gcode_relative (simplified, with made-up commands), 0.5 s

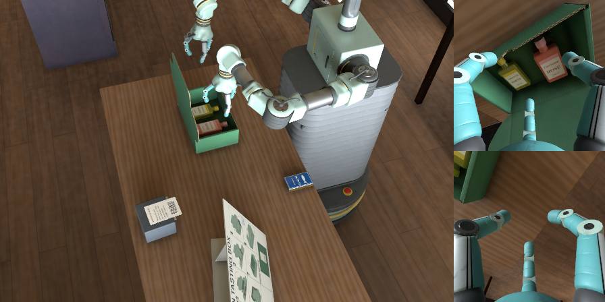R 543 -249 148, 17 9 -98, 5 -100 -8, 61, tips 0 -38 147, 33 19 147, -33 19 147. L 527 32 135, 12 0 -99, -3 100 0, 101, tips 0 59 147, 51 -29 147, -51 -29 147. Base. Camera 906 1322 1586, -18 -58 -80, -96 29 1

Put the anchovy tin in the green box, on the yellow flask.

T1 G91 G1 X-0.1 Y0.3 Z0.1 A0.0 B0.0 C0.0 S61.2
T2 G91 G1 X-55.4 Y100.0 Z0.0 A0.0 B0.1 C-0.2 S101.6
